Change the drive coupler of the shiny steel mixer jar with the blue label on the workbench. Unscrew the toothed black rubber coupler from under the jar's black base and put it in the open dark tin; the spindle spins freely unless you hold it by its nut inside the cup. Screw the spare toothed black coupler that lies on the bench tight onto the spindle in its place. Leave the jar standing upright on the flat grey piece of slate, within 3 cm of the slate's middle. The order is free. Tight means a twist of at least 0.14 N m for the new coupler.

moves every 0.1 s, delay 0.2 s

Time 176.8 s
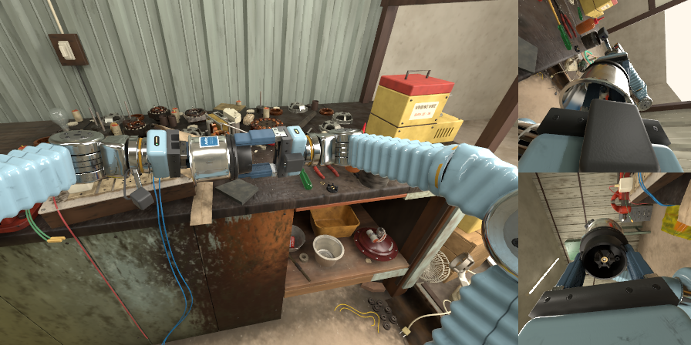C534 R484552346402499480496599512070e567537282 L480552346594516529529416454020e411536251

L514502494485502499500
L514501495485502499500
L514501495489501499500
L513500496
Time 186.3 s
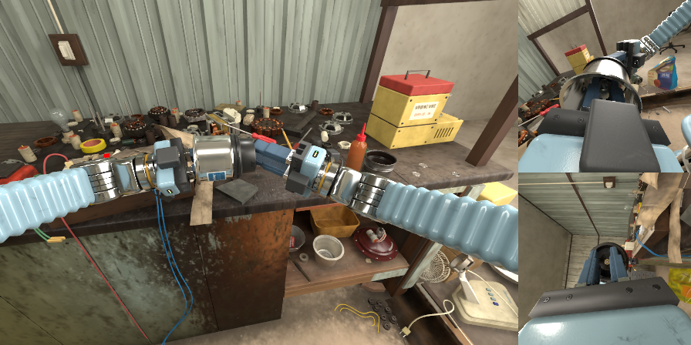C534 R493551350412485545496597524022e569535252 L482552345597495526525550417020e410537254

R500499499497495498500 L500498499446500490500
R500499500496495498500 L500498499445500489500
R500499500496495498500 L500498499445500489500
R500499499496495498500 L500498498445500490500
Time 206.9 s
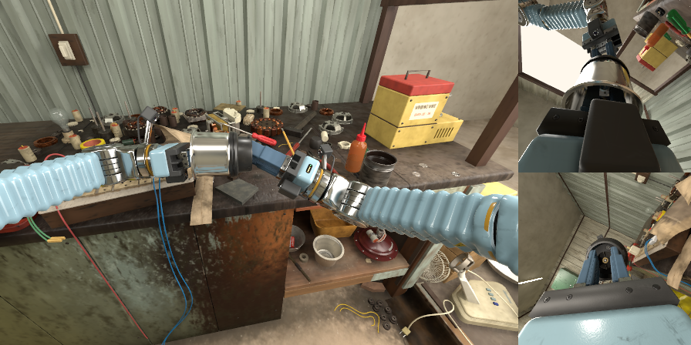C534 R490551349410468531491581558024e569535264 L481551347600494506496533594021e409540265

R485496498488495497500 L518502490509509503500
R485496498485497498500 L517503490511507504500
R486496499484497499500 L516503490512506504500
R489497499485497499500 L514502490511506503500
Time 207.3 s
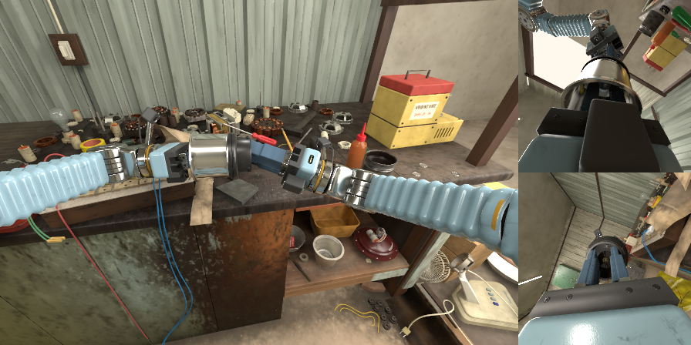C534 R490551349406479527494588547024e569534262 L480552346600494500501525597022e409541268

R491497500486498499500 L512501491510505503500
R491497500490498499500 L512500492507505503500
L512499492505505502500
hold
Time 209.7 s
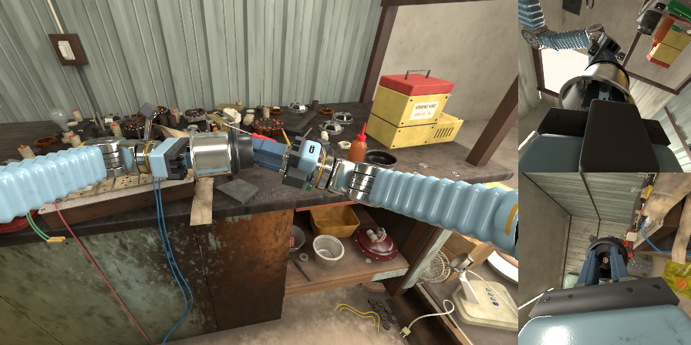C534 R490550350406482529493594534024e569534261 L481552345600499498502515599021e409541268

R487501497506498499500 L514494496497503498500
R487500496510499499500 L514493496494503498500
R486500496512499500500 L515493497492503497500
R485499495512498500500 L516493496492502497500
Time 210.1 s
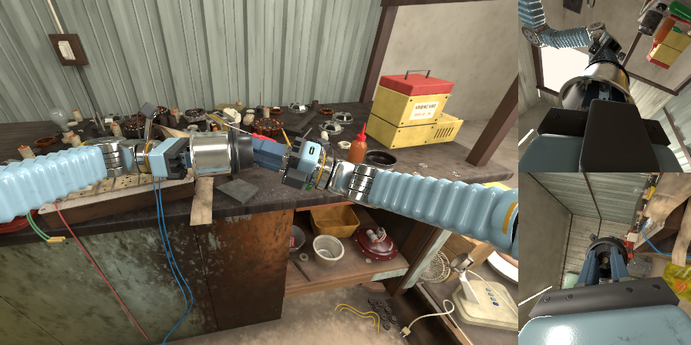C534 R490550350406480528492592538024e569535262 L480551345600498498503517598021e409541269

R485500496508498499500 L516494497
R485500495
R485500495 L516494495499503498500
R485500495502497498500
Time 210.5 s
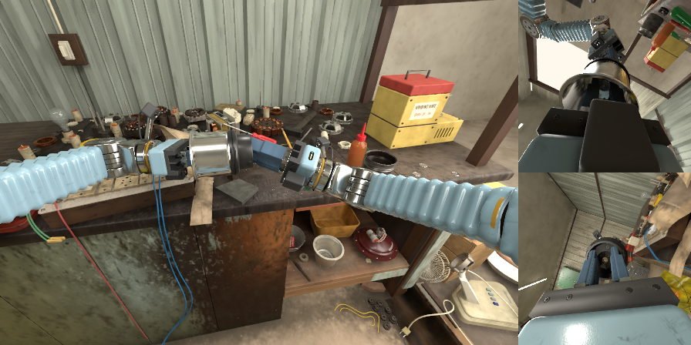C534 R490550350407476527491587548024e569535263 L481551346600497499502525597021e409541268

hold
hold
R484500495504497499500 L517495496498503498500
R484500495506497499500 L517495496496503498500
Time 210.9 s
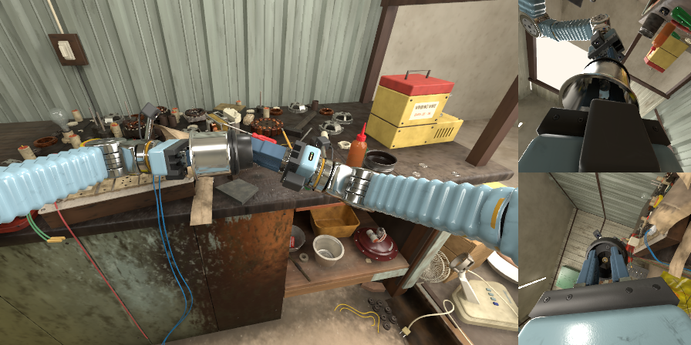C534 R490550350407476526491587549025e569535263 L481551346600496499502525597021e409541268

R484500495505497499500
L518494495498503498500
hold
hold
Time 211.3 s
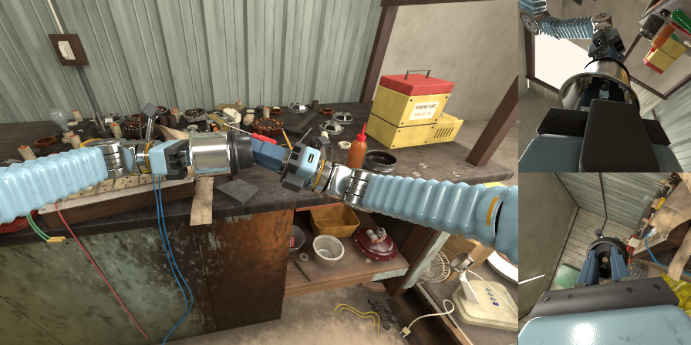C534 R490550350407474525491584553025e569535265 L481551346600496499502528596020e409541268

R483499495504497499500 L518495496498503498500
R482499494507497499500 L518494496496503498500
hold
L519495495498503498500
L519495496
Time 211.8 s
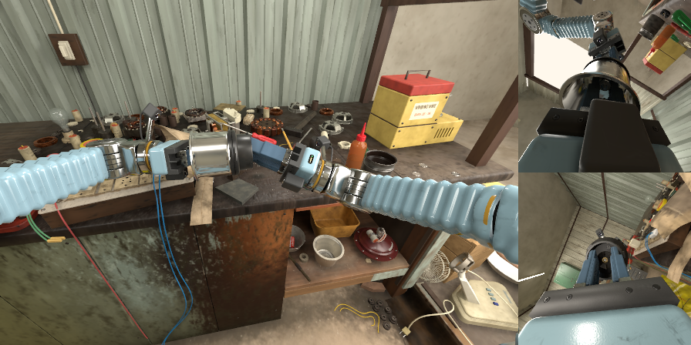C534 R490550350407472524490582557025e569535266 L481551346600495499503531595020e409541269

hold
hold
hold
R482499494504497499500 L519494496498503498500
R481499494506497499500 L519493496497503498500
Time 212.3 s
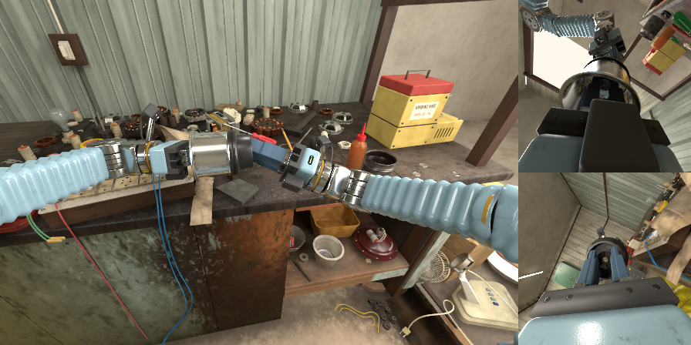C534 R490550350407472524490582557025e569535266 L481551346600495499503531595020e409541269

hold
hold
hold
L520496496498500498500
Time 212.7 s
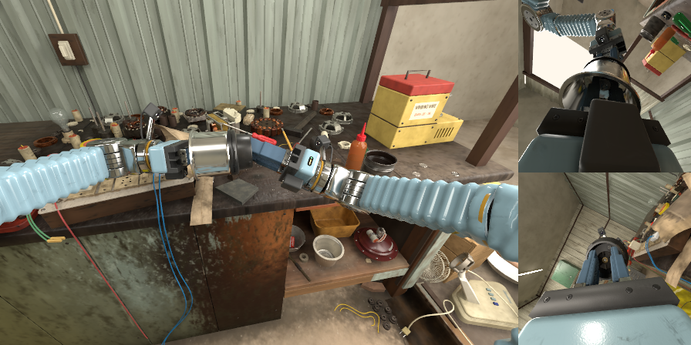C534 R490549350407471524490579560025e569535266 L481550346600495498503533594020e409541269

L521497496498497499500
L521498496498495501500
L521499497499495502500
L521500497499495502500
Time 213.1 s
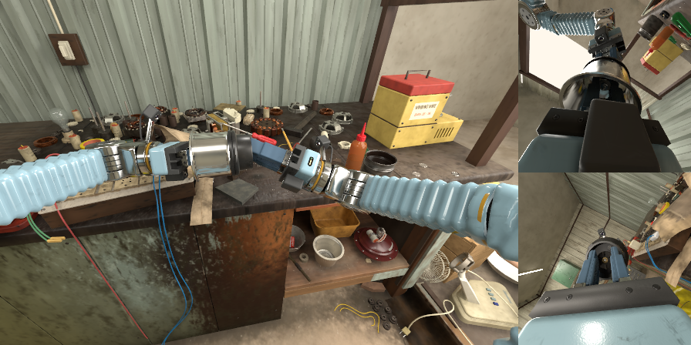C534 R490550350407471523490580560025e569535267 L481551346600495502500533594020e409540267

R481498494501498498500 L520500498499495502500
hold
R481497493 L520499498499499502500
hold
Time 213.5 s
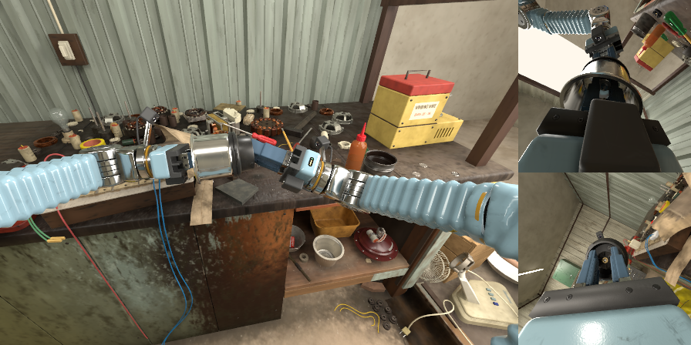C534 R490550350407471523489580559024e569535267 L481551346599496510491534594020e410538262

hold
hold
R481497492502501501489
R482497492501505504500
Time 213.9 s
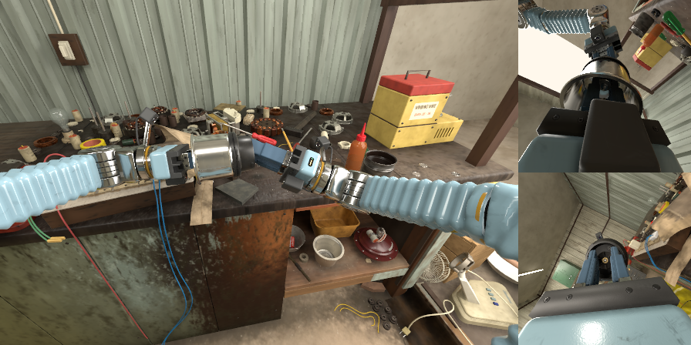C534 R490550350407471523489580559024e569535267 L481552346599496511491534594020e410538262

R482497492500507505500 L519499498
R482497492500506505500 L519499498
R482497493501503502500
R482497493501499500500
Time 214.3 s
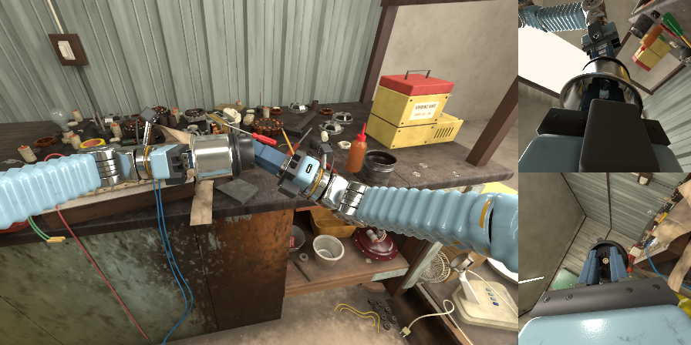C534 R490550350414463534490580560022e569535264 L481552346599498511491534594020e410538262

R482497493
hold
hold
hold
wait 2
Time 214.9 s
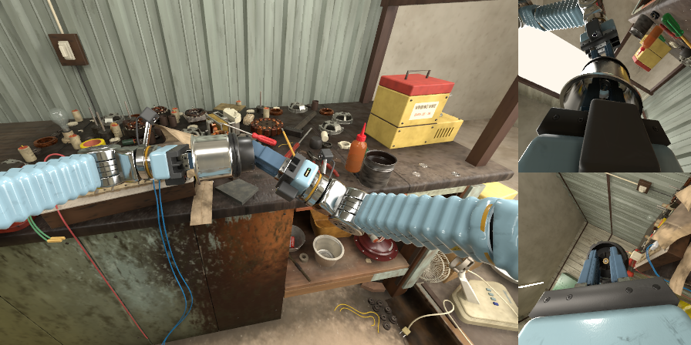C534 R490550350415462536490580559022e569535264 L481552346599498511491534594020e410538262

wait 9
R482495491526497502500 L520498499475500496500
R482493489551497506500 L520498499451500491500
R482494488564498509500 L520498500437501489500
R482495487561498509500 L520498499440501489500
R482496488539498506500 L520498498461502493500
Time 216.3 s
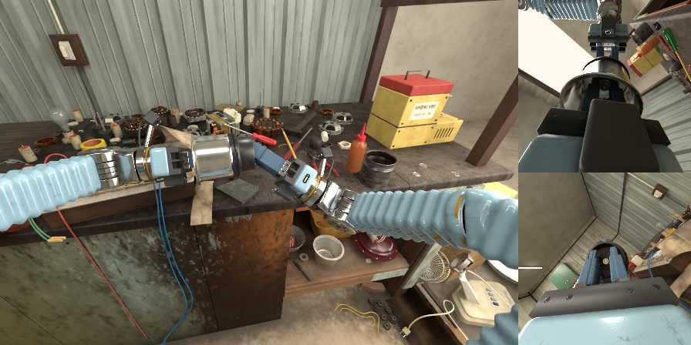C534 R491550349418446516486547587021e567537284 L481552346599495513494570571021e410538261

R482496490516498501500
hold
hold
hold
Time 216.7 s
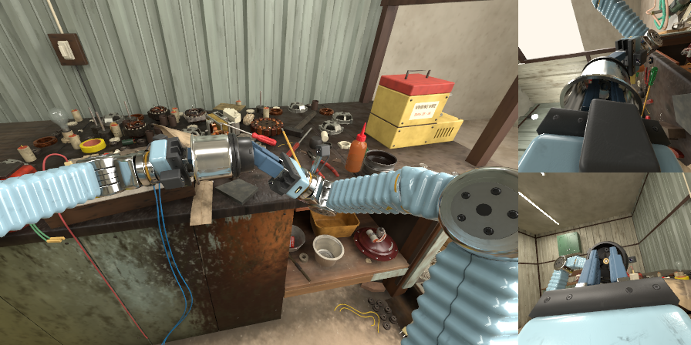C535 R491550348423437489484503599021e565541294 L481552346598492516502594533020e410538259

hold
R482496492
hold
hold
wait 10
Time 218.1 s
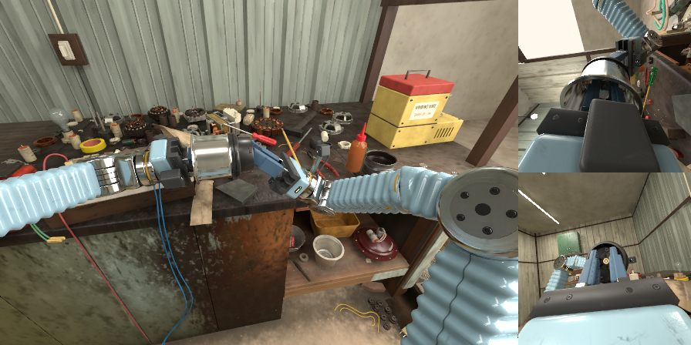C534 R491550348423437490485503599021e565541294 L481552346598492516502594533020e410538260

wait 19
R485496492509498499500 L518497498487501498500
R488496491518498500500 L515497499474501496500
R491496492522498501500 L511498499469501495500
R495497493520498501514 L508498498470501495500
